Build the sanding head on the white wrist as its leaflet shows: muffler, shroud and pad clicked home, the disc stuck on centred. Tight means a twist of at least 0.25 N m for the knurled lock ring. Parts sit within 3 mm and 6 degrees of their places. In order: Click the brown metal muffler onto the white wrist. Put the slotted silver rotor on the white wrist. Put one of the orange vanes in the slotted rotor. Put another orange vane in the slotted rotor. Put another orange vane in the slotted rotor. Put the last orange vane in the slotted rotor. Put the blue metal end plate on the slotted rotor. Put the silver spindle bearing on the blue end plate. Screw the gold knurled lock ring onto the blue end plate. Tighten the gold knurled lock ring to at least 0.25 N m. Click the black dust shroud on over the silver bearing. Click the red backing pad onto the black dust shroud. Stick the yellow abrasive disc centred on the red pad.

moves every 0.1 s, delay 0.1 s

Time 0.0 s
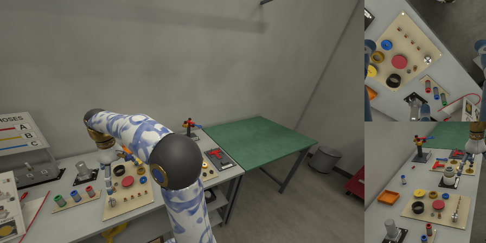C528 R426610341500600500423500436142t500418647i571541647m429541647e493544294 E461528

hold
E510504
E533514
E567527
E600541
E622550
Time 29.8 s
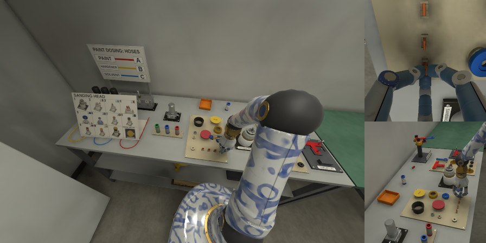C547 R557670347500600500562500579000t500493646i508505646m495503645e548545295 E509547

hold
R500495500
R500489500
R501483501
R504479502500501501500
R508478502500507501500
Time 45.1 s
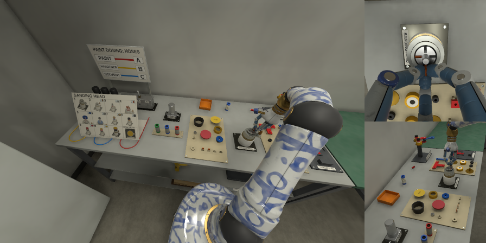C547 R605642367479598504562510578000t500493646i508504646m495503646e572557301 E509547

R500502500500500497500
R497503500499500492500
R495503500498500488500
R495503501498500487500
R497501501499500490500t500504498i495495497m503498499
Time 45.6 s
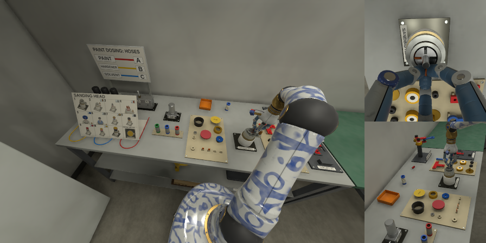C547 R604644367493600503563502578000t500493646i508504646m495503646e566554301 E509547

Rt500499500i500499500m501500500
Ri501500500m499500500
R500500500t500499500i501501500m499501500
Rt500499499i502501499m498501499
Rt500498499i502501499m497502499
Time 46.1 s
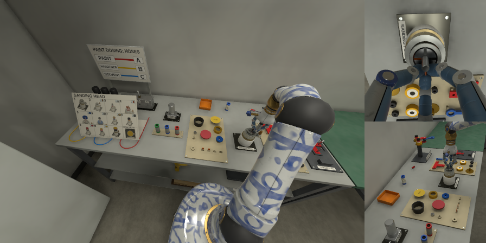C547 R604644367497600502563500578003t500490647i510506647m494504646e564553301 E509547

Rt500494500i505503500m494503500
Rm494503501
Ri502501501
hold
hold
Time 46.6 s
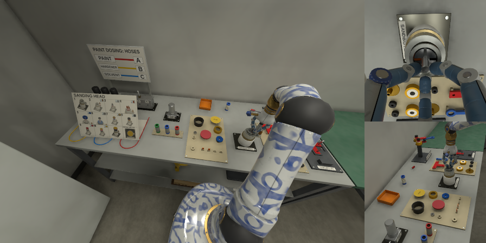C547 R604644367497600502563500578015t500484646i514508647m487507646e564553301 E509547

hold
R500490500500500499500
R499479500
R496467499
R491462497t500499500i501501500m498501500
R476471494
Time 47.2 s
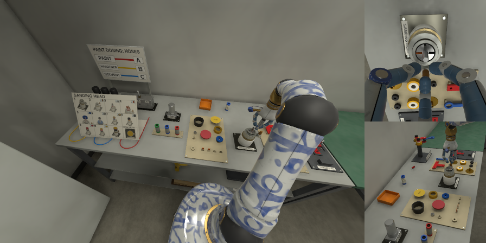C547 R603634367498600503563499578015t500484646i513508647m487507646e563551299 E509547

R461487491499500500500t500499500
R454505489
R453517488
R454522488499499500500
R454523489
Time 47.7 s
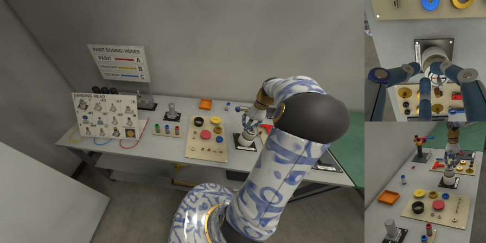C547 R579634361499600502563499578018t500483646i514508647m485508646e551543289 E509547

R454523489
R454524488
R454524488499500500500
R454523488
R455525489
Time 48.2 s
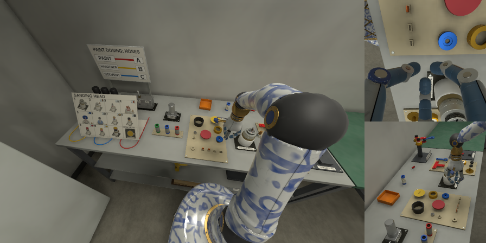C547 R555647354500600501562500578018t500483646i514508647m485508646e544541286 E509547

R457527489
R465528491500499500500
R474527493
R485524497e500506514
R494520499499500500500e503506513
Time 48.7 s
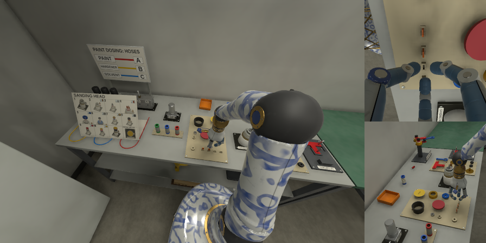C547 R539660350500600500562500579018t500483646i514508647m485508646e540542289 E509547

R500511500
hold
hold
R500500500
hold
R500503500t500501500i498499499m501499500
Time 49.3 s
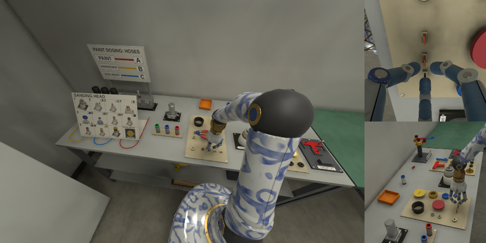C547 R538664350500600499562500579018t500483646i514508647m485508646e541543293 E509547

R500510499t500504498i494496497m505497497
R499514499t500501500i499499500m501500500
R499512500501499500500t500503499i496498498m504498498
R500507500t500505498i493496497m506496497
R500503500500500500500t500499501i502501501m499500501
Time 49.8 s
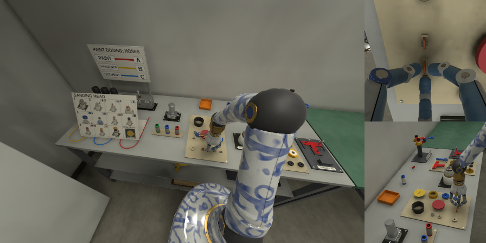C547 R538669350500600500561500579010t500486645i510506645m488507645e541545296 E509547

Rt500499501i500500501m499500501
R500500500t500497502i505503503m496503503
Rt500503501i498499502m502499502
Rt500504500i497498501
Rt500505500i495497500m504498500
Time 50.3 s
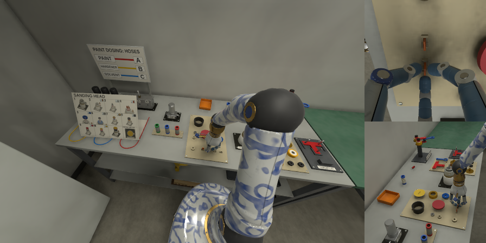C547 R538670350500600500561500579010t500487647i511506647m489506647e541545297 E509547

Rt500505500i494497499m505497499
Rt500501500i499499499m505497499
Rt500499500m505498500
Rt500504498i495497497m503499498
Rt500508496i490495495m505497496
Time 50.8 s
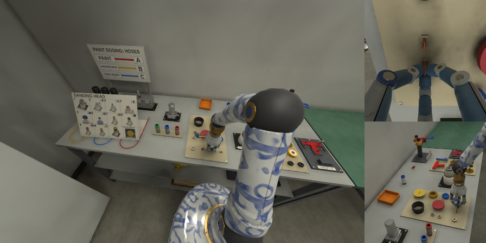C547 R538670350500600500561500579003t500490647i508505647m493504647e541545297 E509547

Rt500509496i489494495m506497495
Rt500507497i491494495m506496496
hold
hold
R500493500
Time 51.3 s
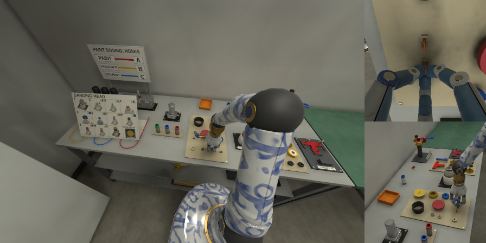C547 R538670350500600500561500579000t500491647i506505647m494503646e541545297 E509547

R501485500500499500500
R506477502500492501500
R512473504500485502500
R520474508500481503500t500507496i492493494
R526477511500480503500t500508496i491492494m507496496
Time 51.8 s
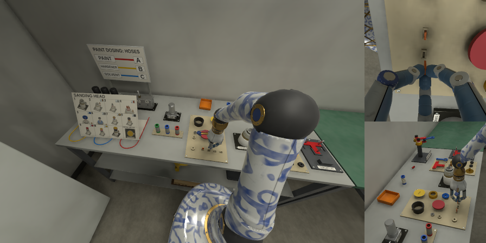C547 R541660351498600500549501587000t500491647i506505647m494503646e543542290 E509547

R530480512499481502500t500509495i490491493m508495495
R532482512499481502500m509495495
R532484513499481502500
R533485514499481502500
R533485514499480502500
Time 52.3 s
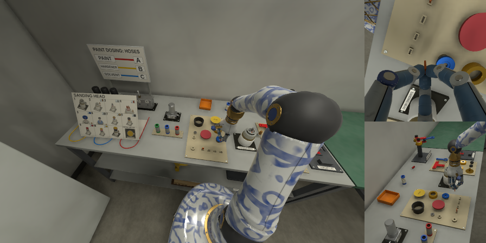C547 R556651357494600498519503598000t500492646i506504647m494503646e549543291 E509547

R533485513499480502500
R533485513499481501500
R533485513499481501500
R532485513499481501500
R532485513498481501500
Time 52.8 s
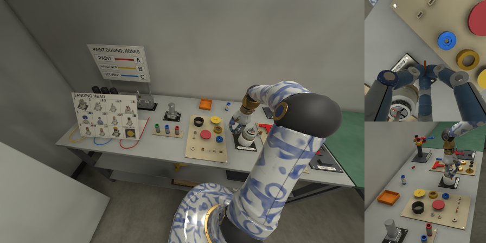C547 R575641365492599493480505598000t500492646i506504647m495503646e560549297 E509547

R532485513498481501500
R532486514498481501500
R533486514498481501500
R532488513498481501500
R529493512498481501500i490490493m508496495
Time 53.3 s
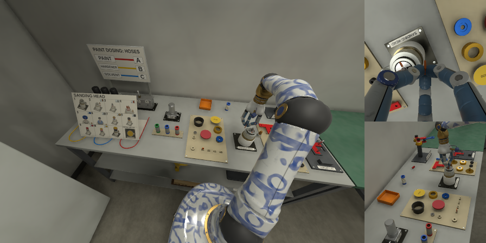C547 R590634371493599488450507586000t500492646i506504647m495503646e567556304 E509547

R524498511498481500500
R515505507498481500500
R506510503498482500500
R501507501499488500500
hold
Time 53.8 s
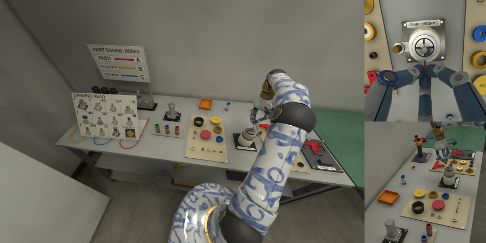C547 R601635375497598481422509562000t500492646i507504647m495503645e573566312 E509547

R500500500
hold
hold
R500502499499501500500
R499503498498502500500t501510495m507496496
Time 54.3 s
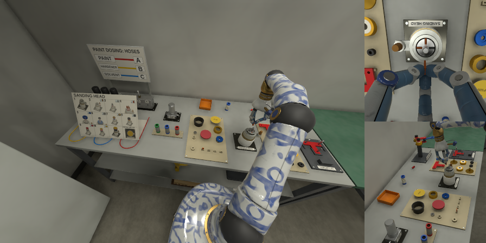C547 R601635375497598481421509561000t500492646i507504647m495503645e573566311 E509547

R499504498497502501500
R500504498497501501500
R500505498497501501500
R499505498497502501500
R499504498497502501500
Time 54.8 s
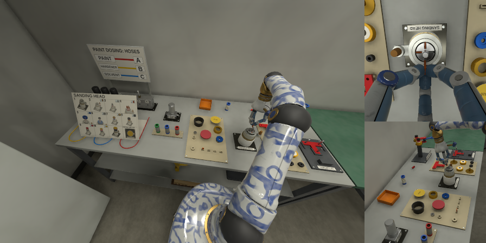C547 R601637374495597477423511562000t500492646i507504647m495503646e574569313 E509547

R500504498497501500500
R500505499
R500505499
R500505499
R500504500
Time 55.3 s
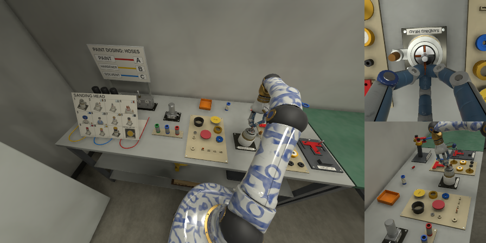C547 R601640373495596473423513563000t500492646i507504647m495503646e574571315 E509547

R500503501t501510495i490490493m506496496
R500503501
hold
R500502500501500500500
R500503499506500500500
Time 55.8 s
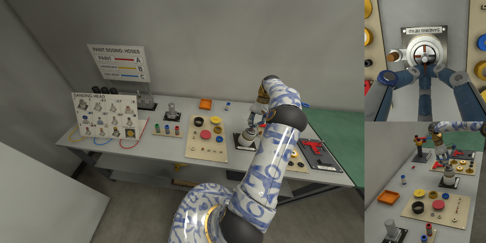C547 R601642374495596474423513563000t500492647i506504647m494503646e574571315 E509547

R500503496510500499500
R499502494512500498500
R499503495512501498500t501508496i492492494m504497497
R500502497508501499500t500503498i497497498m502499499
Rt500499500i501500500m499500500
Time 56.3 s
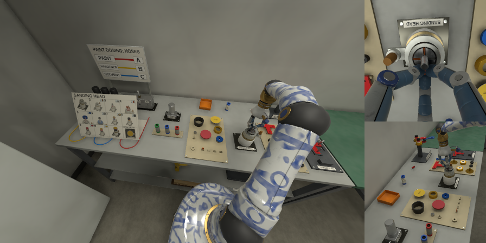C547 R600644372497600491424504565000t500491647i507504647m494503646e573561306 E509547

Rt500499500i501500500m499501500
R500500500t500498500i502501500m498501500
Rt500498500m498501500
Rt500495499i505503499m496503500
Rt500495500i505503500m495503501
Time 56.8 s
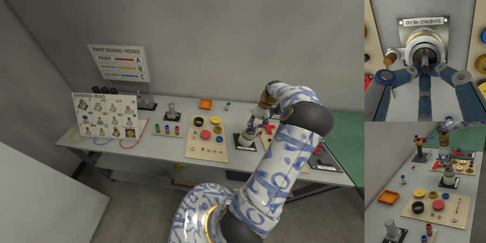C547 R600644372497600492424503565005t500488647i509505647m492504646e573560304 E509547

Rt500497500m495503501
hold
hold
Rm499501500
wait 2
R500492500
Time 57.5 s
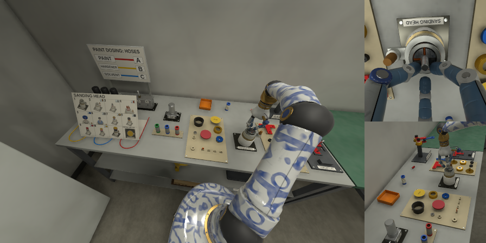C547 R600644372497600492424503565016t500484647i514508647m486508647e573560304 E509547

R500483500
R498474499
R493469498500498500500t500499500i501501500m499501500
R481473495501491500500
R470481492501485500500
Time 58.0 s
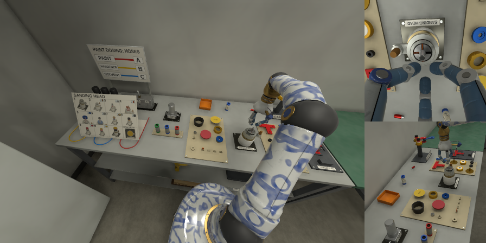C547 R597631371498600493421503561017t500484647i514509647m486508647e569555301 E509547

R463491490501481500500
R461499490501480500500
R461505489500480500500
R461508489500480500500
R461511490501480501500
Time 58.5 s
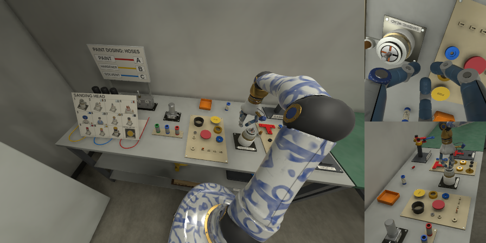C547 R579631366501600494405503532018t500483647i514509647m485509647e562548294 E509547

R463513490501481501500
R463515489500481501500
R463517490500480500500
R464518490501480500500
R464518490501481501500
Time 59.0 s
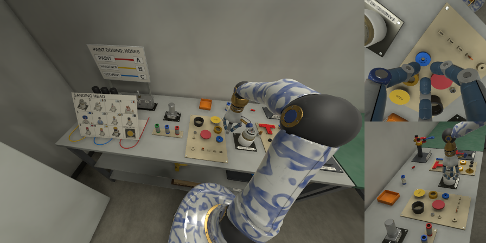C547 R559639361503600496400503496018t500483647i514509647m485509647e555544289 E509547

R464518490501480501500
R464518490501480501500
R464518490501480501500
R464518490501481502500
R466520490500481502500
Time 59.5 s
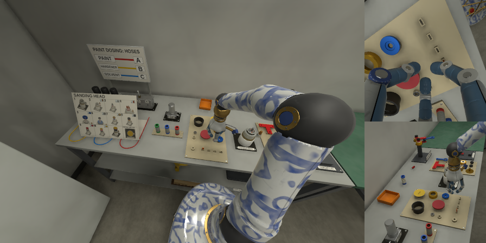C547 R538650355502600499409501458018t500483647i514509647m485509647e550542289 E509547

R468523491500480501500
R475525493501480501500
R483524495501481501500
R491520497501480501500e509508513
R497515499500482501500e511507511
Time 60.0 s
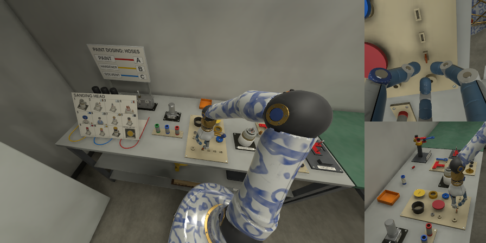C547 R526662351501600500431501428018t500483647i514509647m485509647e551546295 E509547

R500508500500489501500e506504506
hold
hold
hold
R501507500500499500500t500502499i497498499m502498499
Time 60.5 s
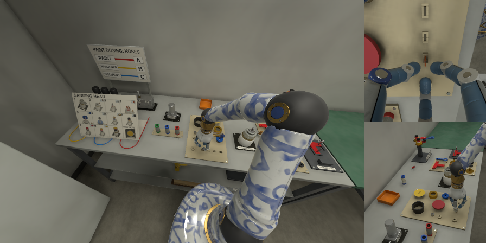C547 R526664351500600500438500421018t500483647i514509647m485509647e553547297 E509547

R501514500t500505498i493495497m506496497
R500515500t500501499i498498499m501499499
R500510499t500503499i496497498m504498498
R500505499t500499501i503502501m498501502
Rt500499501
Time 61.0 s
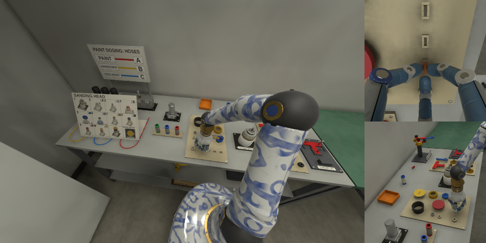C547 R526670351500600500439500421009t500487645i510506645m489506645e553549300 E509547

hold
R500500500t500501501i499499501m501499501
Rt500504501i497498501m504498500
Rt500505500i496498500m505497500
Rt500506500i495497500m505497500
Rt500506500i495497500m505497500
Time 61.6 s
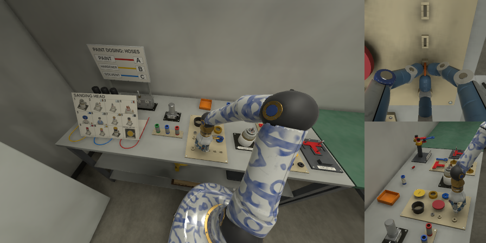C547 R526670351500600500439500421007t500489647i510506647m490506647e553549301 E509547

Rt500504500i497498500m505497500
Rt500503498i496497497m505498497
Rt500506495i491495493m508495493
Rt500508495i490494493m509495493
Rt500506496i493495495m506496496
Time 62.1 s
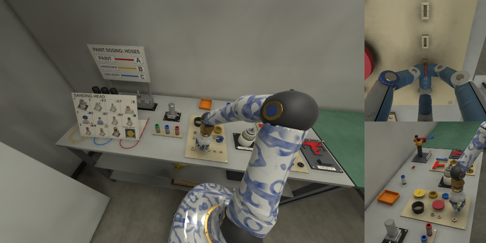C547 R526670351500600500439500421000t500492646i507505646m494503646e553549301 E509547

Rm505497497
hold
hold
R500490500
R502479501
R512470503500500499500
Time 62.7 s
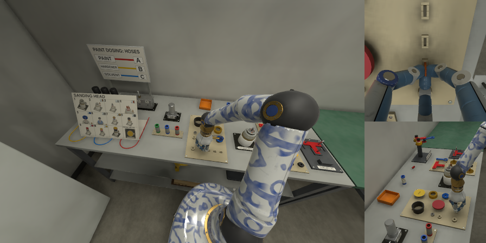C547 R526669351500600500439500421000t500492646i508505646m494503646e553549299 E509547

R524467506500500498500t500506497i492494495m507497496
R536469509499500497500t500507496i491493494m508496495
R543473511499500497500t500508496i490493494m509495495
R547476513499500497500
R548478513499500496500
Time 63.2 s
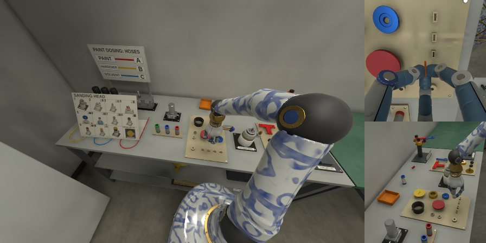C547 R540653355504600500439502421000t500492646i507504646m494503646e555544290 E509547

R548479513499500496500m508496495
R548479512499501496500
R548479512500501496500
R547479512500500496500
R547479513500500496500
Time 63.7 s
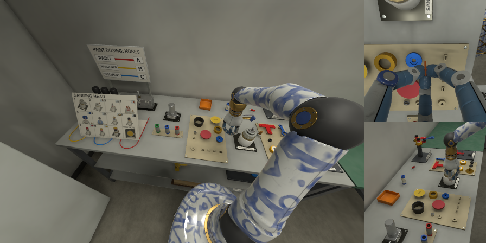C547 R568640362510599499439506421000t500492646i507504646m494503646e562545289 E509547

R547479513499500496500
R543484511499500496500
R537491509500500496500i490492494
R524501506500500496500
R512509504500500496500
